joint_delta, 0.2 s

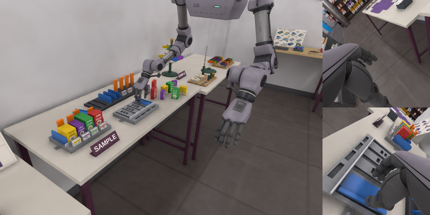R joints -29 4 99 11 -36 -13, 273 -282 59, -4 -1 -100, 99 15 -4, 46, tips 15 17 125, 23 78 126, 5 78 126, -11 40 66, -27 38 59. L joints 0 21 100 19 -62 4, 487 386 220, 0 0 -100, -100 0 0, 96, tips 15 12 123, 26 -105 124, 5 -106 125, -16 -106 122, -40 -102 103. Torso joints 740. Base. Camera 1128 608 660, -67 -57 -47, -66 75 4

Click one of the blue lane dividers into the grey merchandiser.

R503500482511518491501t500500500i500500500m500500500r500500500l500500500
